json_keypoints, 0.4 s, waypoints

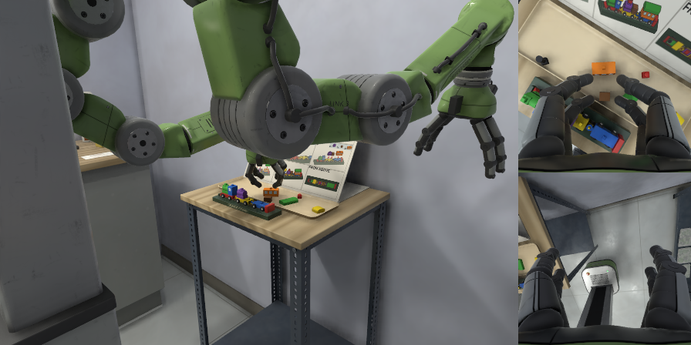R 592 -289 205, 14 9 -99, -19 -97 -12, 126, tips 18 -74 147, 18 74 147, -18 74 147, -18 -74 147. L 546 205 71, 42 24 -88, 50 -87 0, 32, tips 18 24 147, 18 -24 147, -18 -24 146, -18 24 146. Base. Camera -179 -492 389, 67 68 -28, 70 -71 -4
{"right": {"points": [575.3, -299.4, 323.2, 605.7, -217.3, 213.3, 577.6, -359.7, 196.3], "thumb": [18.4, -73.8, 146.7], "index": [18.4, 73.6, 146.7], "middle": [-18.4, 73.6, 146.7], "ring": [-18.4, -73.6, 146.7]}, "left": {"points": [495.5, 175.7, 176.3, 558.7, 181.8, 71.2, 532.4, 227.2, 71.1], "thumb": [18.4, 24.1, 146.8], "index": [18.4, -24.2, 146.9], "middle": [-18.4, -23.9, 146.4], "ring": [-18.4, 24.2, 146.3]}, "base": [0.0, 0.0, 0.000]}

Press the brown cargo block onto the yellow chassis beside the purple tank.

{"right": {"points": [575.4, -299.5, 323.1, 605.8, -217.4, 213.2, 577.7, -359.8, 196.2]}, "left": {"points": [495.3, 174.9, 163.3, 559.6, 180.8, 58.8, 534.3, 226.5, 58.9], "index": [18.4, -24.3, 146.8], "middle": [-18.4, -23.4, 146.4], "ring": [-18.4, 24.2, 146.2]}, "base": [-0.1, 0.1, 0.000]}
